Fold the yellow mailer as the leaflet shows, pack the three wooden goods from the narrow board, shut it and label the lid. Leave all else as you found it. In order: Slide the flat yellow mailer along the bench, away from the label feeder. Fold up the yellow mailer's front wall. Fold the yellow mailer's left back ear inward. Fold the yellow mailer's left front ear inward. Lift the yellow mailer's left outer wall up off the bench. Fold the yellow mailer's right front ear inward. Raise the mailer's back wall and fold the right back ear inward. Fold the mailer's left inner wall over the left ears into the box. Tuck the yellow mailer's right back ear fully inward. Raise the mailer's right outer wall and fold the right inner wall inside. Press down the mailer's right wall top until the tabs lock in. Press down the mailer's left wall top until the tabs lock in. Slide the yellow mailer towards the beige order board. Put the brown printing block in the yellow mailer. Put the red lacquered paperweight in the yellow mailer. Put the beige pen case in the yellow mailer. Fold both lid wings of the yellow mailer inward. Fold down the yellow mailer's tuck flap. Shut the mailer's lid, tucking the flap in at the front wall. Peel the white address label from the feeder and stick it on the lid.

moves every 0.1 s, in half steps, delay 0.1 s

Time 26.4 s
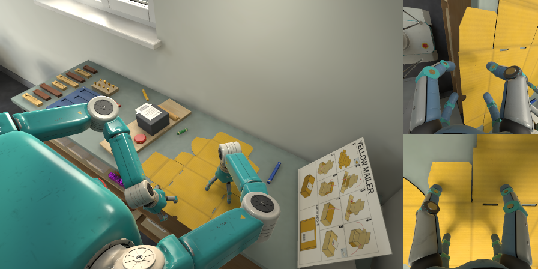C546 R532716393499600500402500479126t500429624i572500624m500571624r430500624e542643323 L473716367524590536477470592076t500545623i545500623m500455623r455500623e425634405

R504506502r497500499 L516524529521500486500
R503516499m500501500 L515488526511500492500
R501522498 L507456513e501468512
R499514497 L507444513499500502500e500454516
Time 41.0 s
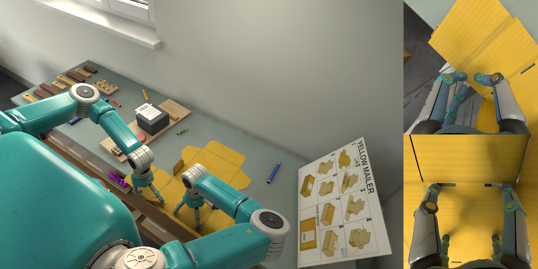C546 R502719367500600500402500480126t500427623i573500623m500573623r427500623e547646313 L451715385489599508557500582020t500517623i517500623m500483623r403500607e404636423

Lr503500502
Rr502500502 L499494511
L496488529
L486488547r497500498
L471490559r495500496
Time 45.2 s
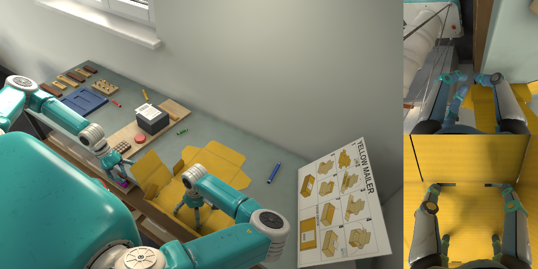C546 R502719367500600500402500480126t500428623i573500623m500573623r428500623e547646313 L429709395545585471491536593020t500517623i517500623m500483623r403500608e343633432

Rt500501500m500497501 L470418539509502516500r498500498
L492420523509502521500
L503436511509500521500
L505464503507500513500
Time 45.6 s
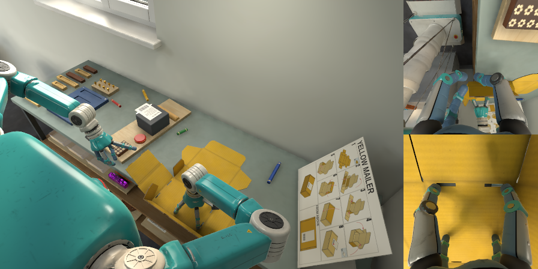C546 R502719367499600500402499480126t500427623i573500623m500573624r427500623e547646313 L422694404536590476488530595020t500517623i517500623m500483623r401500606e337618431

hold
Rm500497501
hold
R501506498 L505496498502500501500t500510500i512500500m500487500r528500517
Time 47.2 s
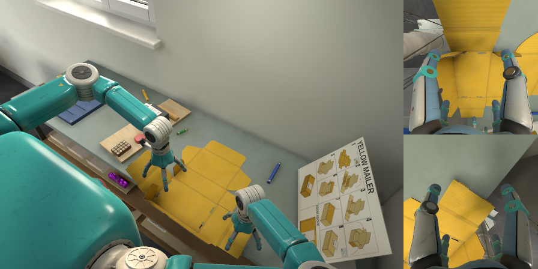C546 R544705338502600499433500426126t500427623i573500623m500572623r427500623e559623275 L477688384501600499483501598126t500573623i573500623m500427623r427500623e412614420

R524500472498480499500 L530606486e537566461
L509612496e519566474
L500596500
L497572501
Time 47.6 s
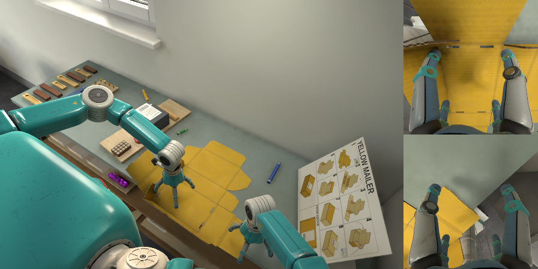C546 R549706333503600498443500418126t500427623i573500623m500572623r427500623e558620268 L483708381499600500483500598126t500573623i573500623m500427623r427500623e422628410

L498548499
L498530499
L498512499
L498512499t500499500
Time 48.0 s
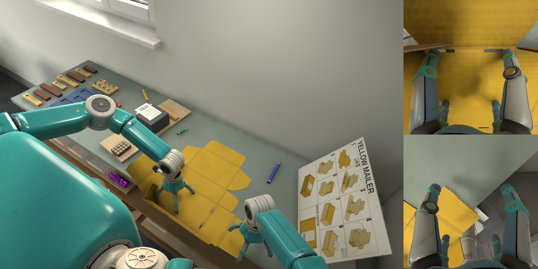C546 R549705333503600498443500418126t500427623i573500623m500572623r427500623e558620269 L483719381500600500483500598126t500574623i574500623m500427623r427500623e423635408

Lm500501501
Lt500498500
Lr501500500
Lt500498501i498500501
R501500498
R503500499
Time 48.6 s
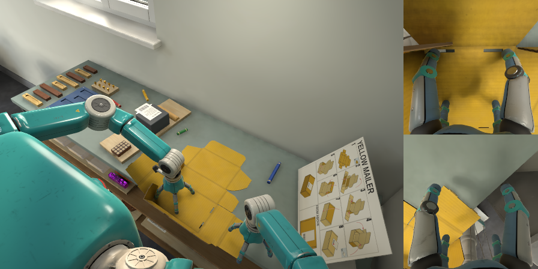C546 R549706333503600498443500418126t500427623i573500623m500572623r427500623e558620269 L483719381500600500483500598126t500574622i574500623m500427623r427500623e422636408

Lt500497501m500502501
Li497500501r501500501
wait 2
Ri494500501m500512494r487500493 Lt500497502i497500502
Ri493500502m500518490r482500490 Lm500503501
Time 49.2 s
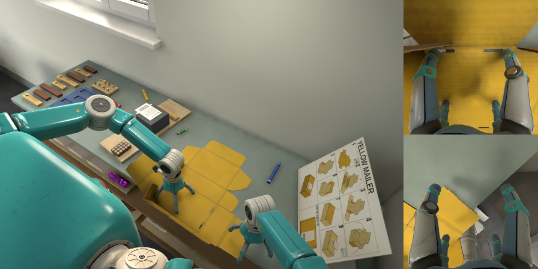C546 R549706332503600498443500418126t500427623i573500623m500572623r427500623e558620269 L483719381500600500483500598126t500574623i574500622m500426623r427500623e422636408

Ri492500501m500518489r482500489 Lt500496502i496500502
Ri493500501m500515489r484500489
Ri493500500m500511490r490500491
Ri493500500m500508493
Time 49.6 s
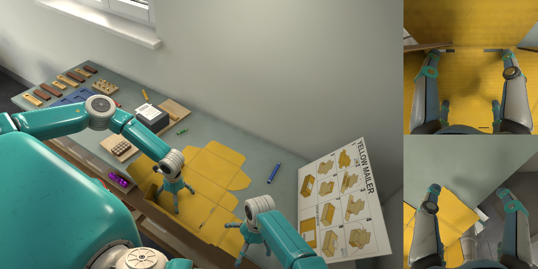C546 R549706332503600498443500418126t500427623i564500624m500591613r408500612e558620269 L483719381500600500483500598126t500573623i573500623m500427623r427500623e423636408

Ri493500500r497500497
Ri493500499 Lt500496501r502500501
Ri494500499m500501499 Li496500502m500504502
Ri494500499 Li495500502
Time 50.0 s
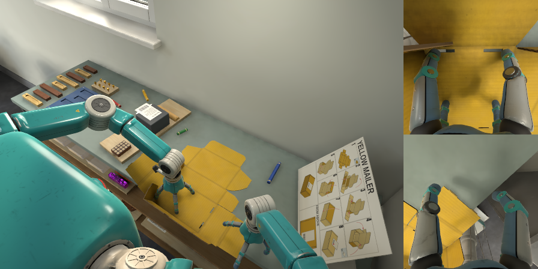C546 R549706332503600498443500418126t500427623i556500624m500598607r403500607e558620269 L483719381500600500483500598126t500573623i573500623m500427623r427500623e423636408

hold
hold
R491512479496500495500
R481528456493500492500 L500514500
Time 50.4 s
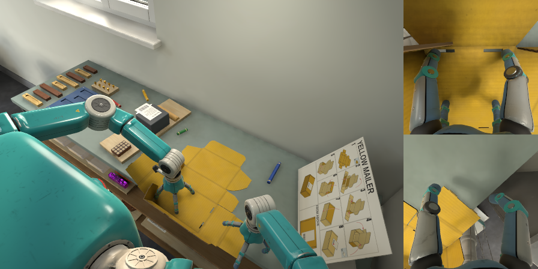C546 R549706332503600498443500418126t500427623i550500623m500597607r402500606e558620269 L483719381500600500483500598126t500573623i573500623m500427623r427500623e423636408

R470538432494502490500
R463542424494502490500 Lr502500500
R448540441495500493500
R439532470497500496500e502524510 Li494500501m500505501
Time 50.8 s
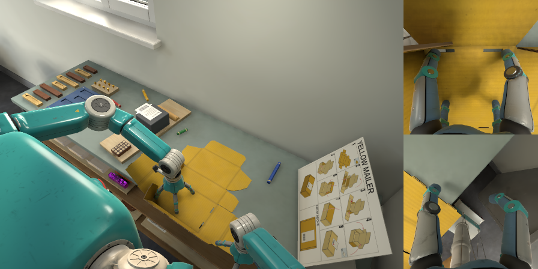C546 R542715318511599493442500418126t500427623i550500623m500597607r402500606e557622264 L483719381500600500483500599126t500573623i574500623m500427623r427500623e423636408

R463510510e503520529
R496488546 Lt500495502r502500501
R513474561 Li494500502m500505502
R515468565
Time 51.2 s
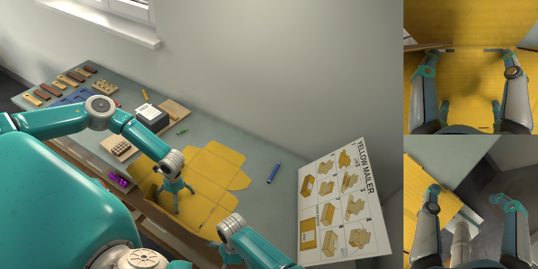C546 R536716321512599492442500418126t500427623i550500623m500597607r402500607e558626268 L483719381500600500483500599126t500573623i573500622m500427622r427500623e423636407

R501470566r499500499 Li494500503
R482478563r498500498
R463486557500500500500 Lm500506503
R450494548r496500497
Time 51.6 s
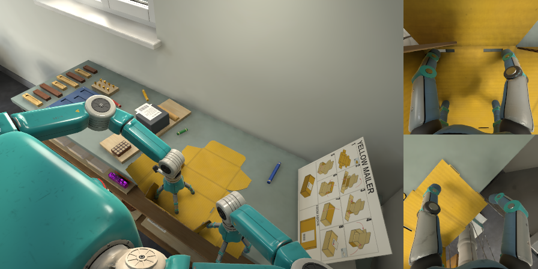C546 R534711335512599492443500418126t500427623i550500623m500597607r404500608e558628278 L483719381500600500483500598126t500573623i573500623m500427622r427500623e423636408

R440504532r496500496e493524555 Li493500503r502500502
R435512515r495500496e491528547
R445516500r497500497e492524532
R461514493r498500498e493522517
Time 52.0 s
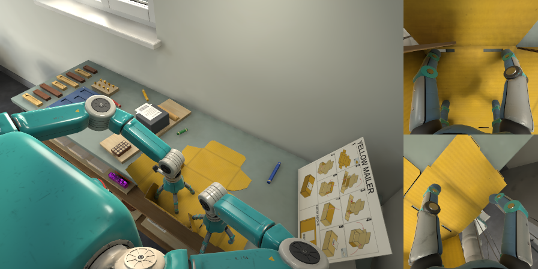C546 R523712341512599492443500418126t500427623i550500623m500597607r401500606e557633290 L483719381500600500483500598126t500573623i573500623m500427623r427500623e423636408

R480508494r501500500e496514507 Lt500495502
Rr502500502
Rr502500502 Lm500506502r503500500
Rr499500500
Rr499500499
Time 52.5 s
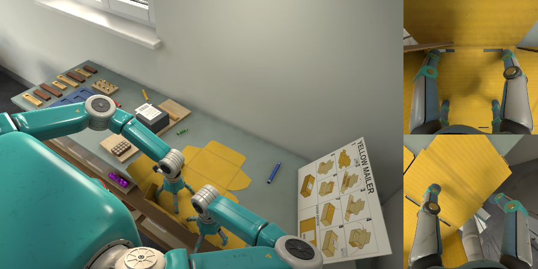C546 R517714340512599492442500418126t500427623i550500623m500597607r403500607e556636292 L483719381500600500483500598126t500573623i573500623m500427623r427500624e423636408

Rr500500499
R503498499r502500501
R519490503r503500502
R540484505r501500500 Li492500503
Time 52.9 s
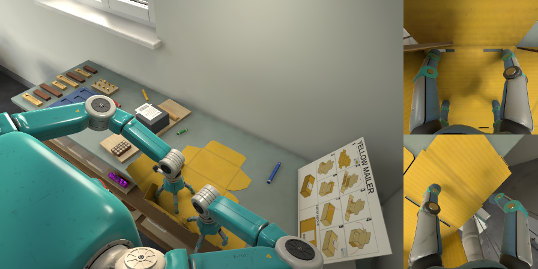C546 R518713340512599492442500418126t500427623i550500623m500597607r404500608e556636292 L483719381500600500483500598126t500573623i573500623m500427623r427500623e423636408

R562486499r497500498 Lm500507503
R574494489r495500496
R573512478
R565522476501500503500r499500499
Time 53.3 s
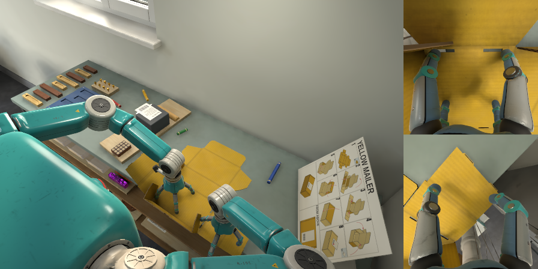C546 R529711339512599492442500418126t500427623i550500623m500597607r403500607e558631286 L483719381500600500483500599126t500573623i573500623m500427623r427500623e423636408

R545492492500506518500 Lr502500502
R521450516499514536500
R507430529501516546500
R507428529501516548500 L500514500503500499500t500494502r503500501
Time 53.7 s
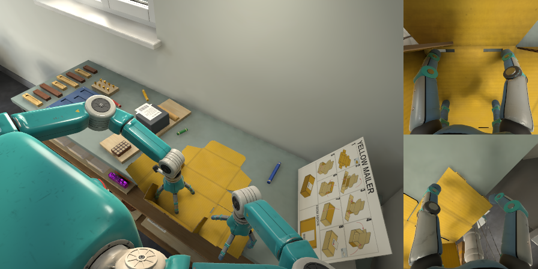C546 R539707339493599492438489422126t500427623i550500623m500597607r402500606e559626278 L483719381500600500483500598126t500573623i573500623m500427623r427500623e423636408

R507430529501516548500 L500512500507500495500
R506434531501518550500 L498510499514500491500
R505450532500518552500 L497508496524500485500t500497501
R507466533500518555500 L496506495533500481500
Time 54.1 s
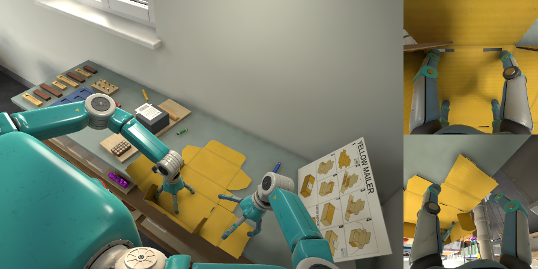C546 R539692346457590496437467430126t500427623i550500623m500597607r402500606e559623277 L483719381504600505483496598126t500570624i574500623m500427623r429500624e423634408

R507480533500520555500 L494506494536500479500i491500503m500507502r501500500e516476486
R509490534500520555500 L494506494535500478500t500499500e523480478
R507496533500518555500 L496508495534498479500r501500500e523492474
R506500531501518553500 L496508495531498480500t500499500r499500500
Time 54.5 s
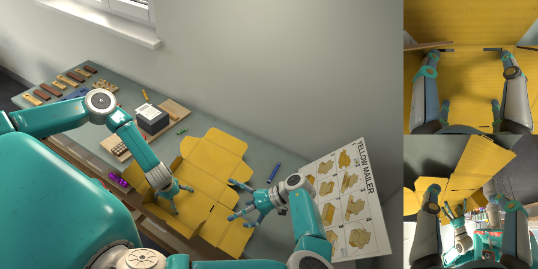C546 R540688353424565505446443438126t500427623i550500623m500597607r402500606e558631283 L482716380518595527481477595126t500571624i574500623m500427623r428500624e425628406

R504524522500516543500 L498510499527500483500t500499500i490500503
R500544516500510530500 L499512502520500488500
R488534518500502518500 L500514504511498492500t500499501i490500504
R478514524498498512500 L502514505507498495500t500499501
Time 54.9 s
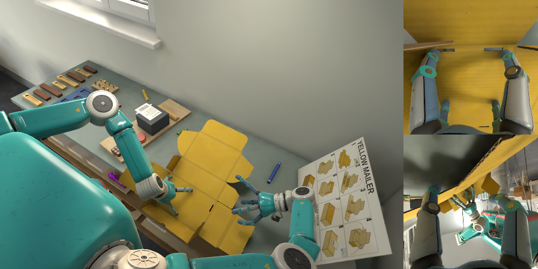C546 R540693358410541513459430442126t500427623i550500623m500597607r402500606e555643291 L481715378527588539479466592126t500572623i574500622m500428623r427500623e428627403

R473502529497494510500
R471500530498494508500 Li489500504m500506503
R465500531500494509500 Lt500499500
R460502533500494509500 Lt500500501
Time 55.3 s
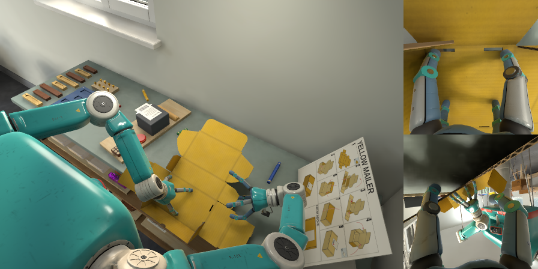C546 R533694364407534509467426441126t500427623i550500623m500597607r402500606e552648299 L481715378527588540478465591126t500572623i573500623m500428623r427500623e429627402

R458502532500494509500t500500499 Lt500500501
R464504529501494507500t500499499 L502516508503498499500t500499500m500505502r501500500
R482508520501494507500 L505520512492498507500t500500499
R498514512503494506500 L507522517479498514500
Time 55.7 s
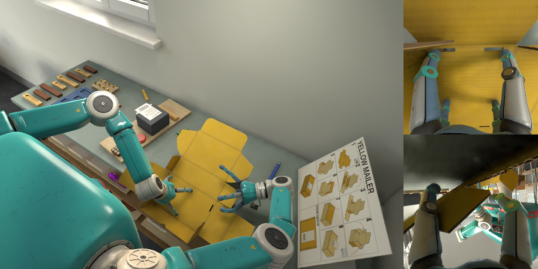C546 R525695370404529505474424440126t500426622i550500623m500597607r402500606e548651306 L481715378526589538479466592126t500573623i573500623m500429624r427500623e428627403

R504518509 L507524517472498519500t500499500m500504501
R503520506 L507526517471498521500r501500500
R500522500506498494500 L506526514471498521500m500504501
R496524491514496487500 L504526514472498519500m500503502
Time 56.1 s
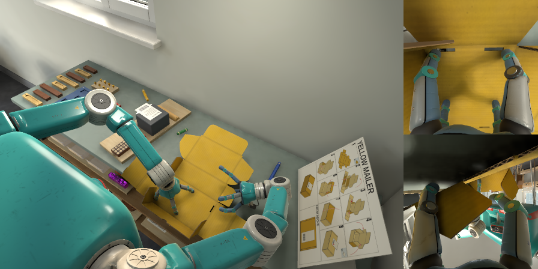C546 R526699372404527503477425438126t500424622i550500623m500597607r402500606e544654313 L482717380511598517482485597126t500573623i573500623m500428623r427500623e425629407

R492522482526492477500 L503524511476498515500
R486518475536488467500 L502522508483498511500t500499501
R482510470541486461500 L499520506490498506500t500499501m500504501
R478506468541486456500e540456417 Lm500503501
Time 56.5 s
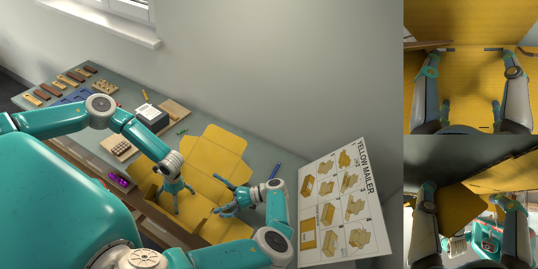C546 R524705367411544504469444423126t500421620i550500623m500597607r402500606e548653304 L483719380500600501484499599126t500573623i572500624m500428624r427500623e423634407

R478506468542486450500 Lr501500501
R476510469544486447500 L498516504500498500500m500503501
R478512473543490448500 Li491500503
R480510478540496451500
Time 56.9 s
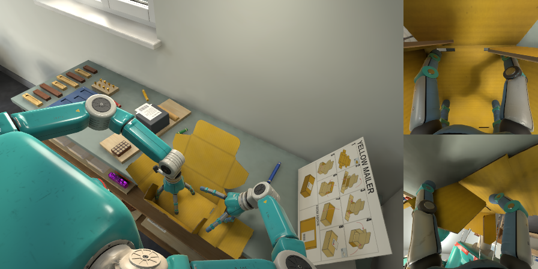C546 R520709361432572515462483409126t500420620i550500623m500597607r402500606e555644287 L483719380500600500484500599126t500573623i572500624m500428623r427500623e423635407

R478506486532506461500
R475502496526516473500 Lm500503501
R473498504516526486500 Li492500503
R471496507509530500500
